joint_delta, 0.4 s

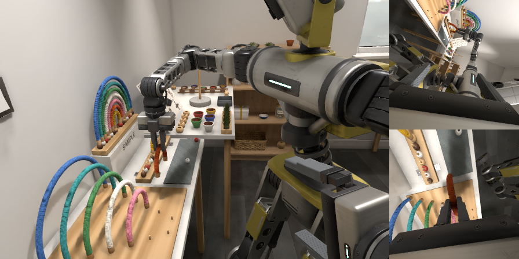R joints 84 78 -94 126 -97 83 -12, 337 -307 176, 0 0 -100, -87 49 0, 15. L joints 119 108 -124 125 -25 76 -172, 249 233 329, -9 -96 -25, 6 -26 96, 110. Torso joints 439. Base. Camera 488 456 587, -31 -85 -42, -93 37 -5

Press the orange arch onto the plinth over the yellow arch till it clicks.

R473671510463512471297485 B500500500
